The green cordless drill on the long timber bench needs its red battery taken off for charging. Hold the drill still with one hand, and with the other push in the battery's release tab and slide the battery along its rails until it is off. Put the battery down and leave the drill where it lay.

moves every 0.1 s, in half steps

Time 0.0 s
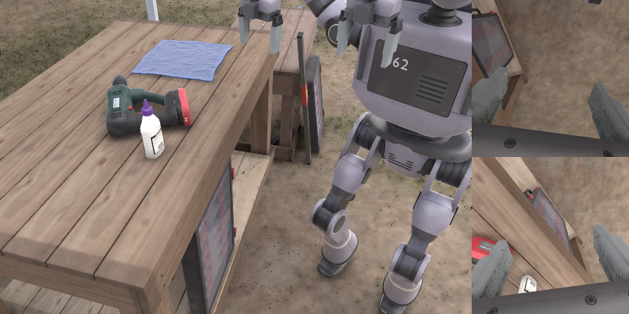C540 R512610498501600500574500433094e529566567 L565594444500600500575500434094e630555419

R500500500500500500494
R483506502500506500500
R458516505500514500500
R431528509502522499500
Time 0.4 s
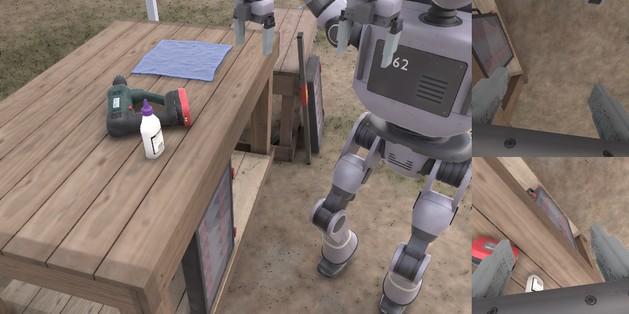C540 R506612498501600500570500428088e528567567 L565594444500600500575500434094e630555419

R414534511502526499500
R403538512502530499500
R399540512502532499500
R397542513502532499500
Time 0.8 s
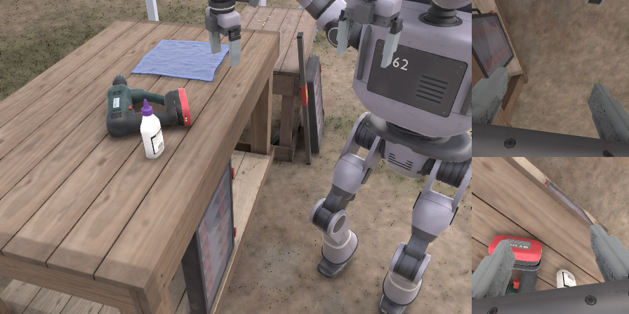C540 R486620501503600501552500415088e523570562 L565594444500600500575500434094e630555419

R394542512501532502500
R396540511501532502500
R401538511503532501500
R411532510500528500500
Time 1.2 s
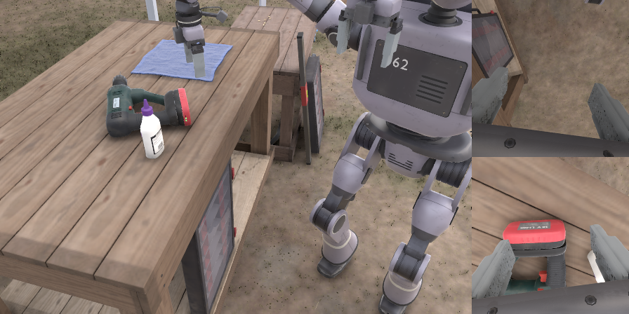C540 R465629503504600502531501405088e517572552 L565594444500600500575500434094e630555419

R424528509500524500500
R451518504501516502500
R478508500
hold
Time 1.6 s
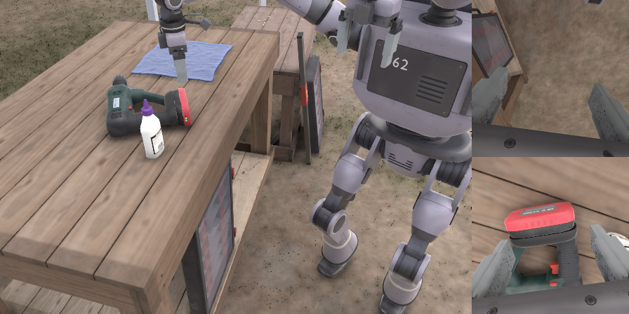C540 R456632504503600502522502402088e513575545 L565594444500600500575500434094e630555419

hold
R497502499
R481518494498500505500
R464538486497500508500
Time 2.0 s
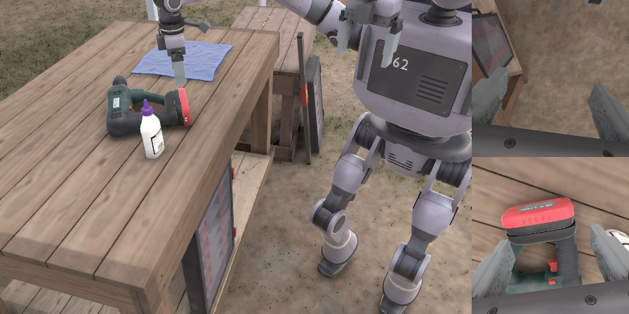C540 R453635503501600501522501402088e512576544 L566594444500600500575500434094e630555419

R450554480497500513500
R440564478496502515500
R438572479496502515500
R444580481497500513500
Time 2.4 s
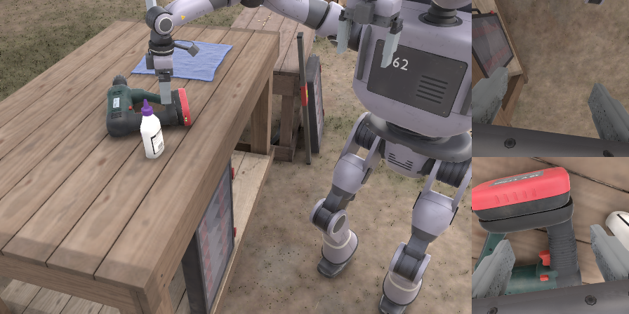C540 R441649499492600499521501402088e508583537 L565594444500600500575500433094e630555419

R457586485498500510500
R469586491
R481576494499500503500
R489566496
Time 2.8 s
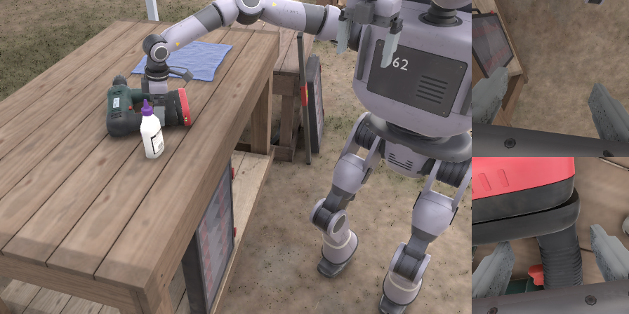C540 R436666497489599499521501402088e504593530 L565594444500600500575500434094e630555419

R502546499
R508530503
R508516503
hold
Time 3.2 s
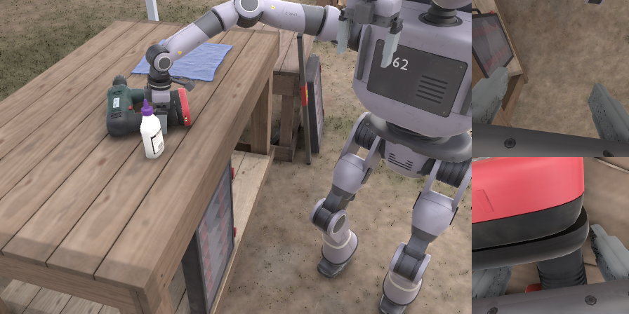C540 R437672497488599499521501402088e504595531 L565594444500600500575500434094e630555419

hold
R502500499500500500460 L498502501504496500500
R502500499500500500460 L496502502507494501500
R500500500500500500460 L494502501513490503500
L492504502515488504500
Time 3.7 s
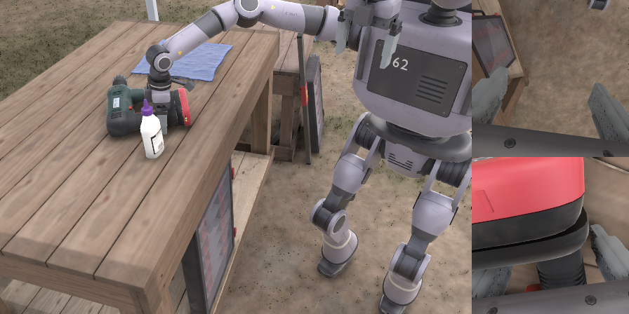C540 R437672497488599499521501402084e504595531 L565594445499600505577504437094e630556417

R500500500500500500460 L490506503517486503500
R501500502500502500460 L487506506520484504500
R510498502500502500490 L487504506522482505500
R523496502501500497490e505478511 L487504504524480504500e498524465
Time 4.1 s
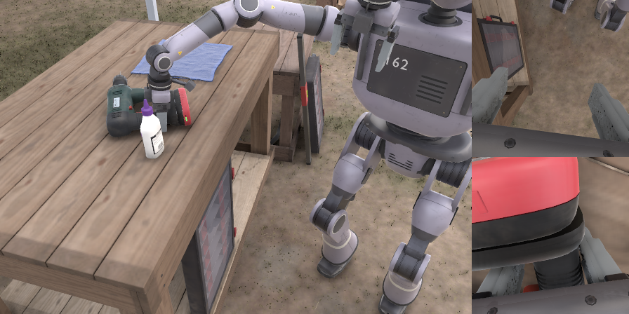C540 R437672497489599499521501402061e504595531 L562595445495598519584514448094e631558412

R538492504502500495490 L487504504524480504500e498528463
R546490502501502493500 L487504504524480504500e499530462
R554488500502506495500 L487504504522480505500e502530463
R559486498502508495500 L488504504522480505500e504528467
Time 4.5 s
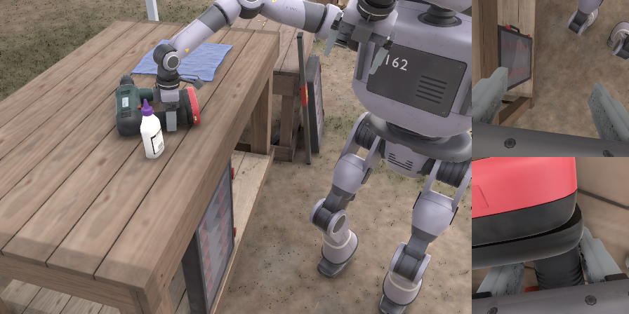C540 R446672498493600499522501402061e506589536 L559596446489593535590524464094e630565405

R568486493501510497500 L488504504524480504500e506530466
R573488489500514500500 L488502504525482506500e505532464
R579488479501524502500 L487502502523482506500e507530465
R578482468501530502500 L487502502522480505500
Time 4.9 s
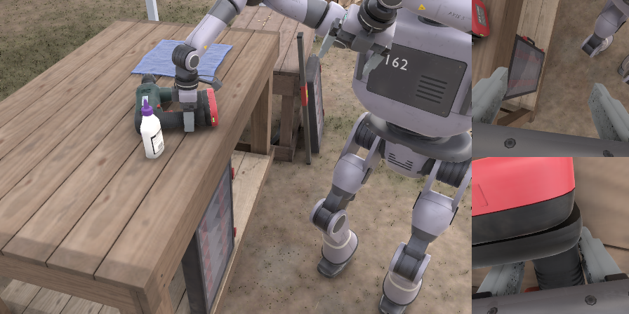C540 R461671496494600499511500401061e509582541 L556597447480585548593532482094e632571398

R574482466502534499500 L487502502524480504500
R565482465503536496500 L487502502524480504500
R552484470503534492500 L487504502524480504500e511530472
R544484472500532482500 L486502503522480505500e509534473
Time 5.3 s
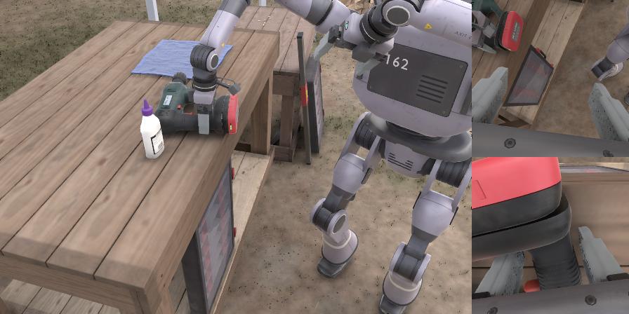C540 R474668489497600501486501401064e512575538 L553598447470576558593536502094e634576392

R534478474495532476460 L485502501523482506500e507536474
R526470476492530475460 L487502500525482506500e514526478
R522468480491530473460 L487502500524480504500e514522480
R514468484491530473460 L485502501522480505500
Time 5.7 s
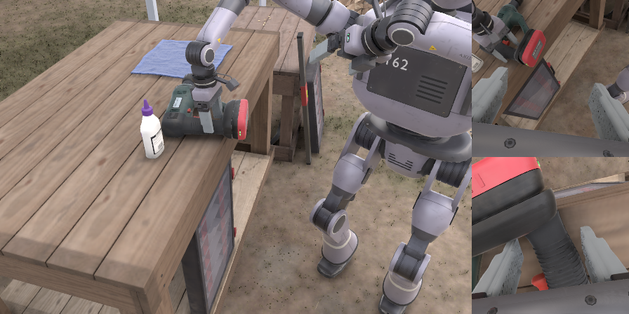C540 R479663484513599495465500406068e512576538 L549599448459564565590537521094e637582387

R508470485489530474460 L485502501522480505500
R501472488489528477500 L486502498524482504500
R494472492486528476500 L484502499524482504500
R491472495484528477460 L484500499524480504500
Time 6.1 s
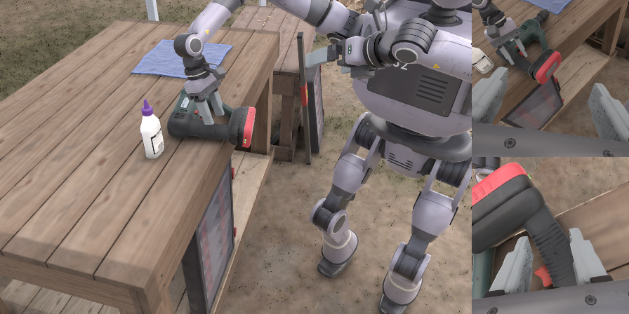C540 R480656481529594482446501416029e510578540 L546599448447551568585534540094e639587384

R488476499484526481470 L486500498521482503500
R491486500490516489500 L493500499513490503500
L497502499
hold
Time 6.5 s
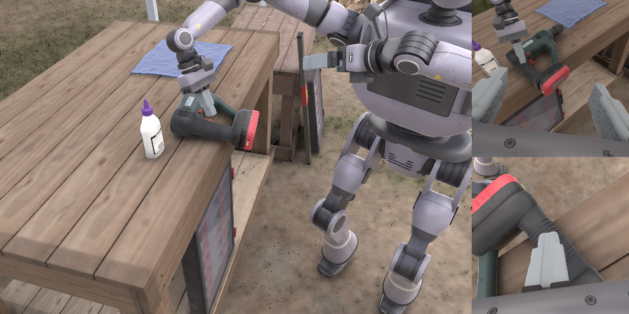C540 R478653481535589472436501423000e510581543 L544599447441543568581531550094e641589382

R500500500500500500540 L500500500
R501500502501498502540
R503502501503496505540
R504502500504492509540
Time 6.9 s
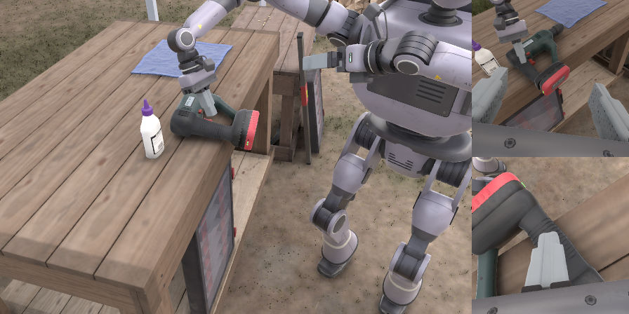C540 R479653481533591473437500422000e510580543 L544599447441543568581531550094e641589382

R505504502505490511540
R505504502505490511540
R507504501504488513540
R510504502506486517534
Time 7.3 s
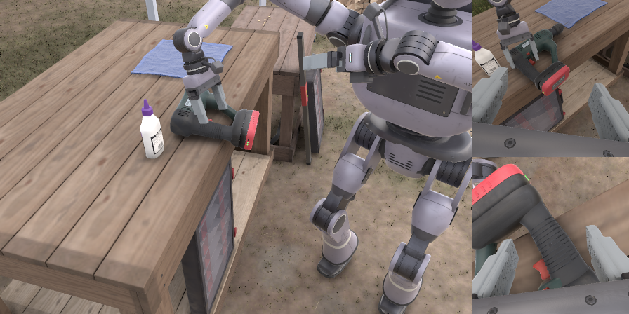C540 R480654481526594479444497417086e511578543 L544599447441543568581531550094e641589382

R510506502509484518500
R510506502509482518500
R511506504508482521500
R511506504509480522500
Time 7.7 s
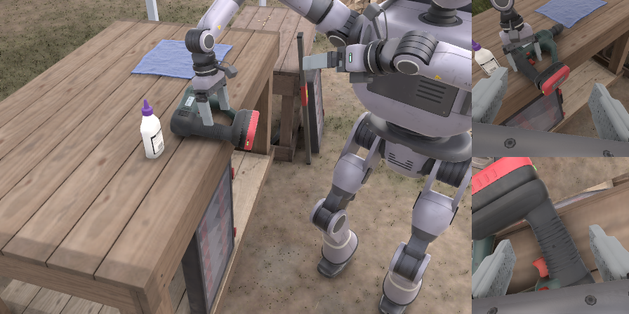C540 R482655482514598488456495410086e513574543 L544599447441543568581531550094e641589382

R511506504511480523500
R510506502511480523500e512480492
R510506502511480522500e509488500
R512506501508480521500e504494504
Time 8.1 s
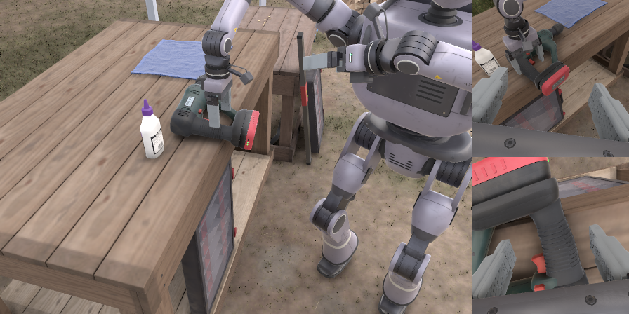C540 R485657482499600497471497404086e516569541 L544599447441543568581531550094e641589382

R510508502508482521500e502498504
R508514503509484518500e497504504
R507522501508484516500e493510499
R503538501505490511500e489514492
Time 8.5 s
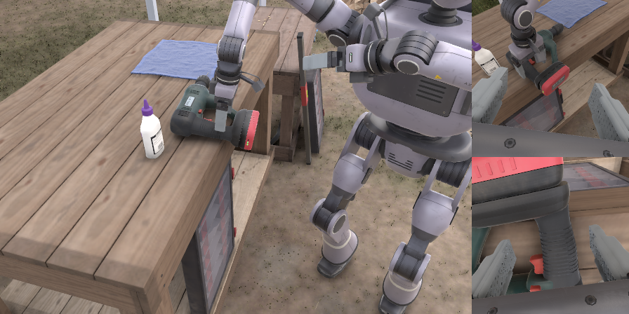C540 R486661483486599501483499401086e515570542 L544599447441543568581531550094e641589382

R499550498503496505500
R497552499501498502500
R497544499
R498534501
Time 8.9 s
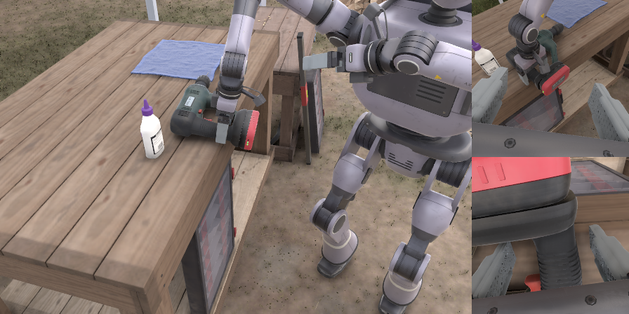C540 R486671483485599502485499401086e513573538 L544599447441543568581531550094e641589382

R498526501
R498514501
hold
R500500500
hold
R500500500500500500460
R500500500500500500460
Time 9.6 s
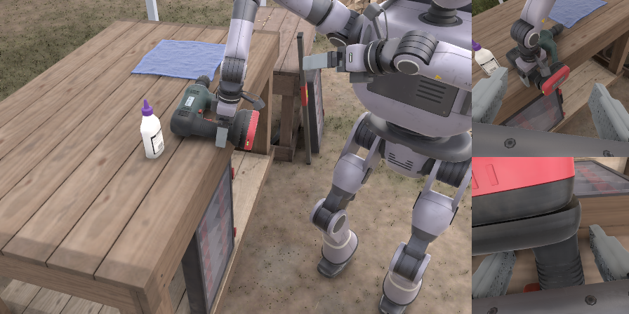C540 R486673483485599502485499401086e512575537 L544599447441543568581531550094e641589382

R500500500500500500460
R500500500500500500460
R501500502500500500490
R500500500500500500490
R500500500500500500490
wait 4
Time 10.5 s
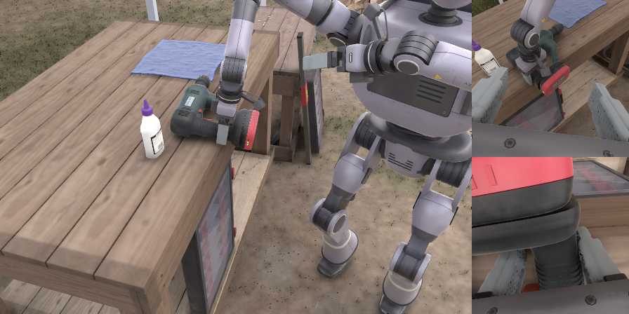C540 R486673483485599501485499401059e512575537 L544599447441543568581531550094e641589382

R500496500500500496500
R503492501500500491500
R503486501500500487500
R503480501499500485500
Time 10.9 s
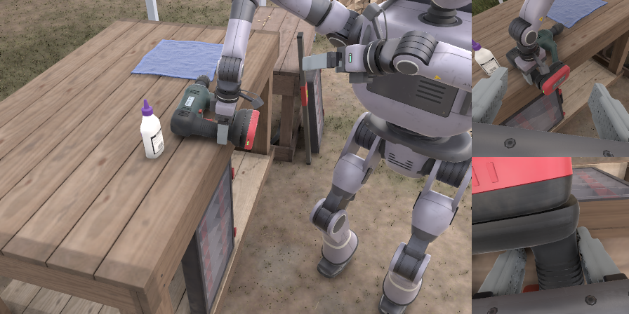C540 R486673483491600501485500401060e511576538 L544599447441543568581531550094e641589382

R502472499498500483500
R502470499499500480500
R496470506499502480500
R487474515501502484500
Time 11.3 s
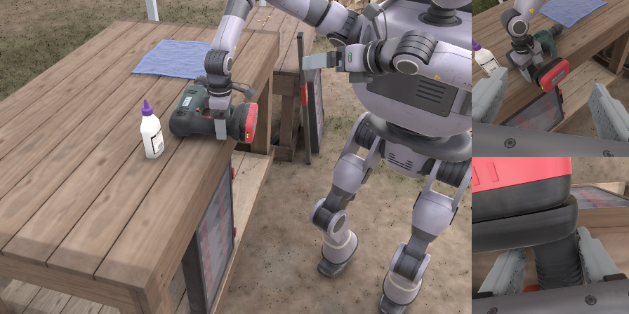C540 R486669483505600499485500401059e510580542 L544599447441543568581531550094e641589382

R474482528502502490500
R464490536503500496500
R462488536
R466488530
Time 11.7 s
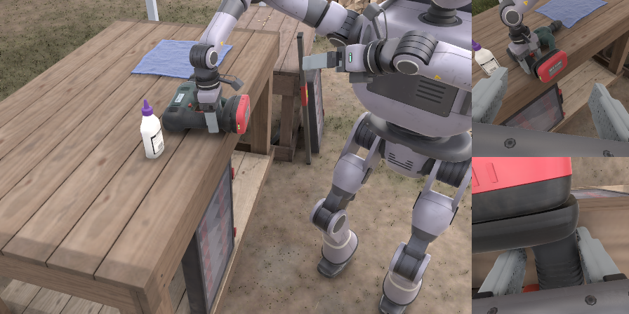C540 R479667490511599499484500401059e510582546 L544599447441543568581531550094e641589382

R473494522503500505500
R481502516504500509500
R491506509504500509500
R497506504504500509500
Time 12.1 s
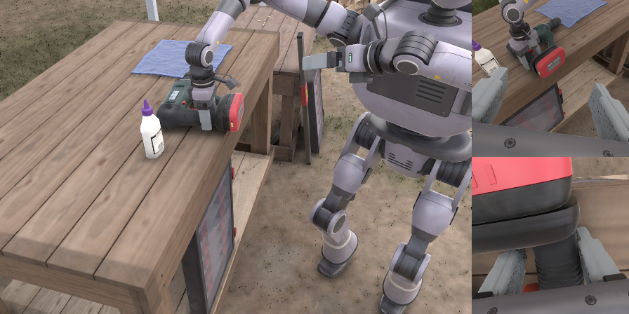C540 R475668493506600500484501401059e510583547 L544599447441543568581531550094e641589382

hold
hold
hold
R500502500498500501519
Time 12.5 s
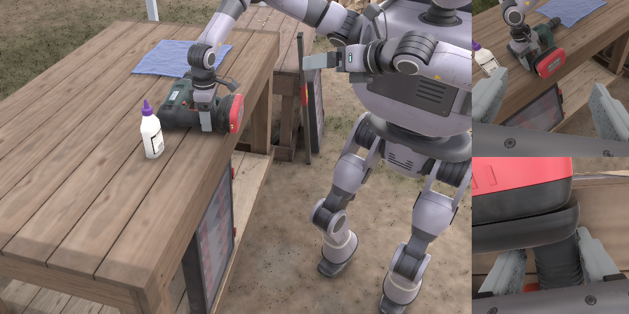C540 R475669493504600502484502401059e510583547 L544599447441543568581531550094e641589382

hold
R501500502
hold
hold
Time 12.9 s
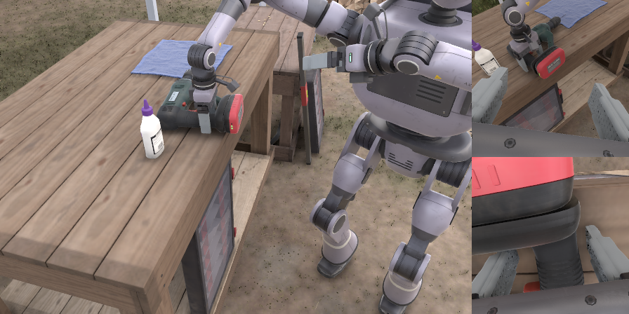C540 R475669493504600501484502401078e510583547 L544599447441543568581531550094e641589382

hold
hold
hold
R502504499
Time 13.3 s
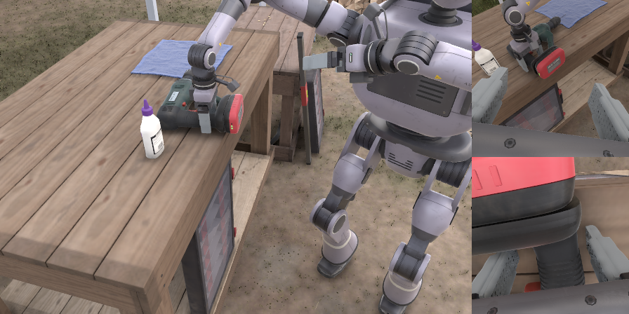C540 R475669493504600501484501401078e510583547 L544599447441543568581531550094e641589382

R503512501
R503516501500502500500
R503518501500504500500
R504516500
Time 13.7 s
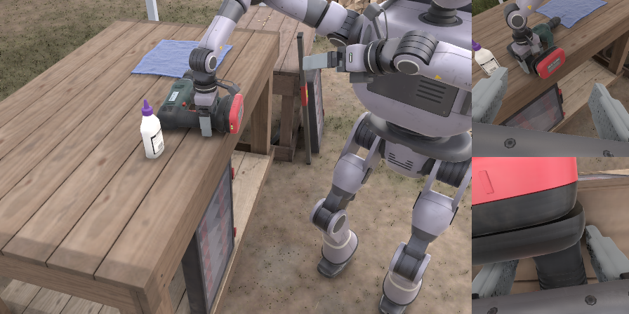C540 R476672493504600501483501402078e509584547 L544599447441543568581531550094e641589382

R506512499
R506508499
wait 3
R504502500500502500460
R503502501500502500460
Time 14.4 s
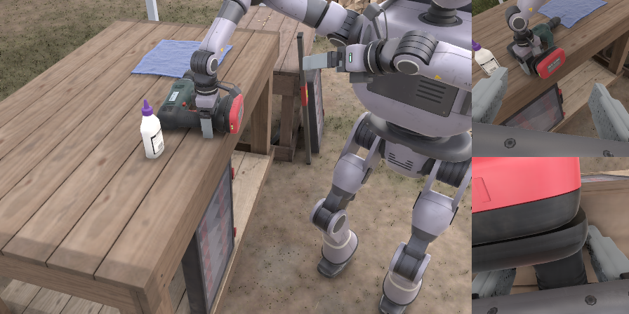C540 R476674493504600501483501401078e509584546 L544599447441543568581531550094e641589382

R503502501500502500460
hold
R503502501500502500460
R501502502500502500490
R501502502500502500490
R501502502500502500490
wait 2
R503498501499502498500
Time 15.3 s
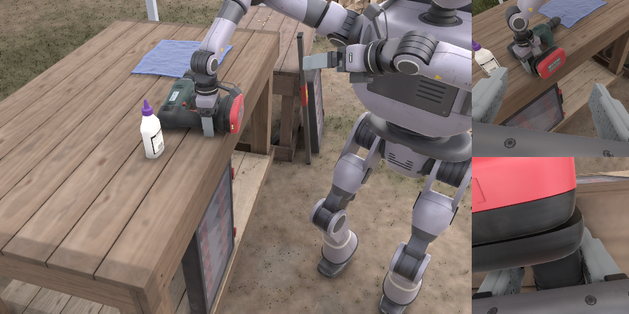C540 R476674493504600500483501401061e509584546 L544599447441543568581531550094e641589382

R507492501499502494500
R509484500499502489500
R513474498497502486500
R513468496497504481500
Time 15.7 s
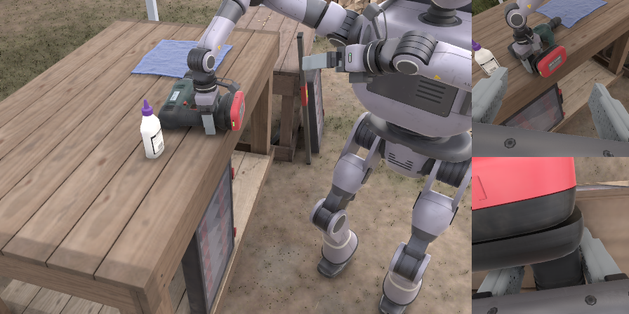C540 R478671493512599498484500401061e509585548 L544599447441543568581531550094e641589382

R514464493498504479500
R514460493497504477500
R513450491497502475500
R513450491497504475500
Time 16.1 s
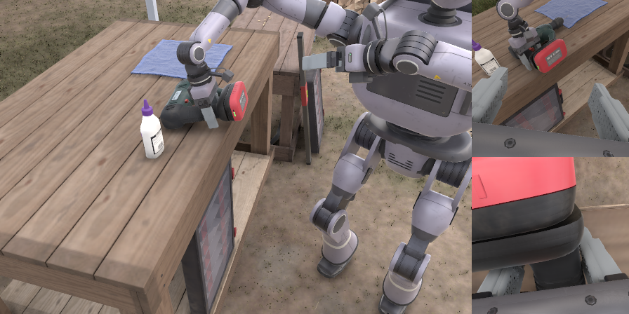C540 R481664492529595494482499402061e508586547 L544599447441543568581531550094e641589382

R511452490497506475500
R509454491498508474500
R506454490497510472500
R504458489498512474500
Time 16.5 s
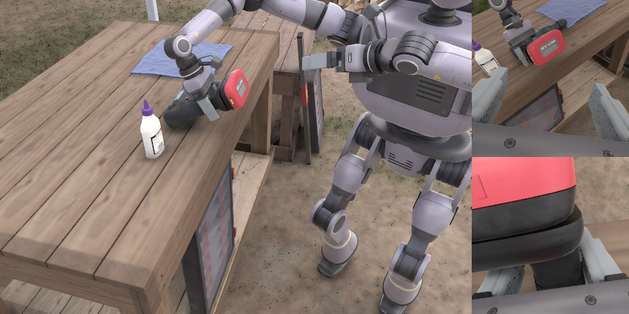C540 R482656489548587487476499403061e507588545 L544599447441543568581531550094e641589382

R499462489497514477500
R496466491497516479500
R492468493498516483500
R491472495499516485500
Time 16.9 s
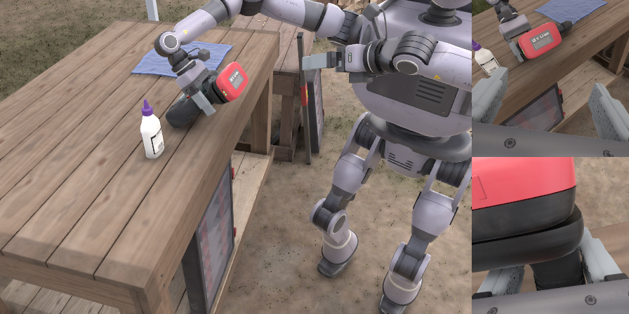C540 R481650487559578477465499406061e506590542 L544599447441543568581531550094e641589382

R491476495498514487500
R492480497499514489500
R492482497500512491500
R496486500502508495500
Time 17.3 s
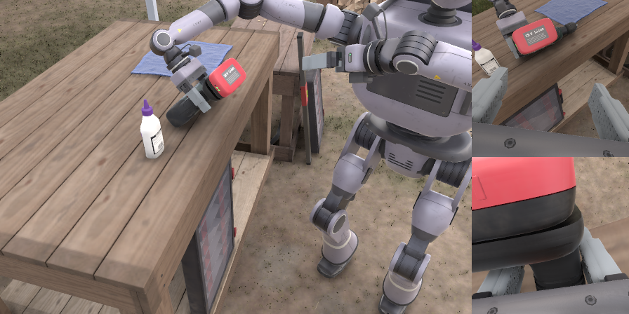C540 R479648486562572469456499410061e505592541 L544599447441543568581531550094e641589382

R498490501505504497500
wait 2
R501492502
hold
R501492502506502499500
R503490501
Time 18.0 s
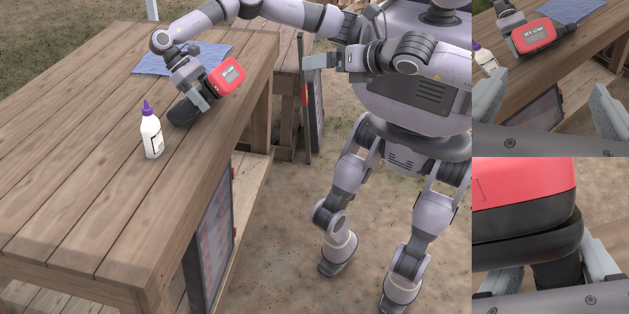C540 R479647486562572469456500410061e505592541 L544599447441543568581531550094e641589382

hold
hold
R503490501
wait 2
R500488500505506497500 L502500499503498501500
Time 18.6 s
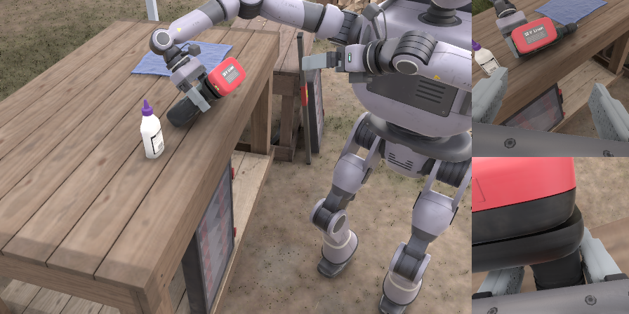C540 R479647486562572469456499410061e505592541 L543599447441543568581531550094e641589382

R496486500504510494500 L499500498505494502500
R493482499502514490500e499502494 L497502495508492503500
R493480499503518487500e502498495 L495502494511492504500
R490478498502522486500e501502497 L493504495513490505500
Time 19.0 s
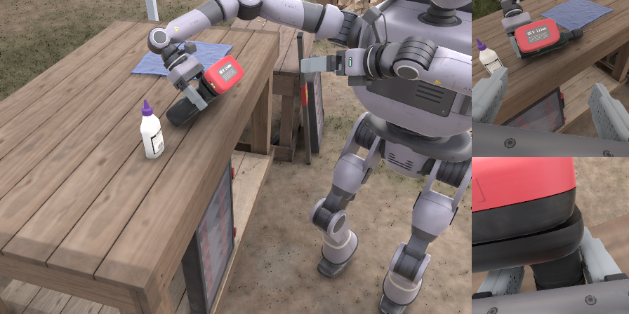C540 R477646486563568463450499413061e505593541 L542600447437538567578529556094e642591381

R483480502501520488500e499508498 L491504495514488506500
R479478503499520489500e500508500 L490504494516486505500
R478478504499524489500e500506504 L491504491518484505500
R477476507498526487500e502506508 L490504489519482506500
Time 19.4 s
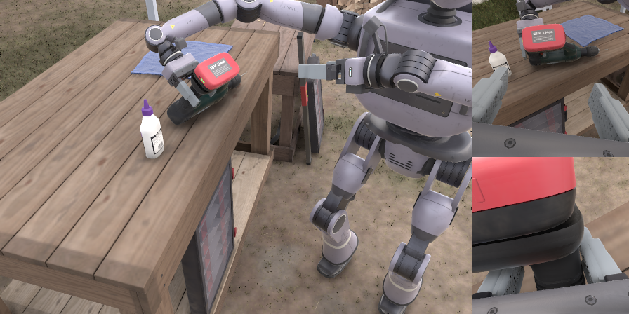C540 R473643486561560449437499422061e505595543 L540601445429528564570525567094e644593380

R477476511498526487500e502506513 L488506490519484506500
R476478514498526487500e501508515 L488506490519484506500
R474476515498526487500e503506516 L488506490519484506500
R476474519496526488500e502506521 L491504491519484506500
